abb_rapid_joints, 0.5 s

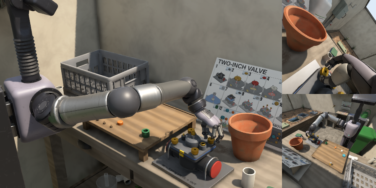R joints 131 58 39 89 74 80 -83, 533 -407 127, 0 0 -100, 33 -94 0, 28, tips 13 19 105, 20 60 105, 5 59 105, -8 34 55. Torso joints 773. Base. Camera -179 -1133 768, 47 78 -42, 85 -53 -4
MoveAbsJ [131.3,58.0,39.4,88.6,73.7,79.6,-82.8], vmax, fine, tool0;
g_MoveTo 27.6;
Set_thumb [12.6,19.3,104.7];
Set_index [19.8,59.6,105.1];
Set_middle [5.3,59.4,105.4];
Set_ring [-8.2,33.9,55.4];
Set_torso [773.1];
Set_base [0.0,0.0,0.0];

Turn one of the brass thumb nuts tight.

MoveAbsJ [130.9,58.0,39.3,88.7,73.5,79.1,-82.5], vmax, fine, tool0;
g_MoveTo 21.5;
Set_thumb [12.6,25.0,104.7];
Set_index [19.8,55.5,105.1];
Set_middle [5.3,54.4,105.4];
Set_ring [-8.2,34.0,54.9];
